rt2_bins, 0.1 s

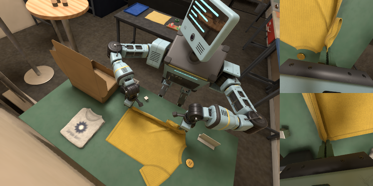R 471 -258 53, -2 -1 -100, 100 -6 -2, 3. L 482 113 123, 2 0 -100, -100 3 -2, 4. Base. Camera 912 -56 900, -56 -19 -81, -45 89 10

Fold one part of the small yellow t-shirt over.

0 128 128 128 129 128 128 255 129 128 128 128 128 128 255 128 128 128
